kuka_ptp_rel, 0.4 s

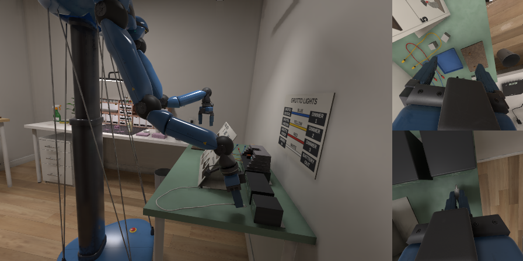R joints 22 21 56 3 -56 -8, 585 -412 44, 35 -9 -93, -26 -96 0, 10. L joints 9 21 90 1 -108 -149, 563 290 224, 6 -1 -100, -65 76 -4, 94. Torso joints 845. Base. Camera 331 -978 422, 13 97 -20, 99 -11 8

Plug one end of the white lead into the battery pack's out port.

R: PTP_REL {A1 0.15, A2 1.89, A3 -3.19, A4 0.11, A5 1.29, A6 -0.26}
R: GRIP(0.2)
L: PTP_REL {A1 0.01, A2 0.03, A3 -0.07, A4 0.01, A5 0.03, A6 -0.01}
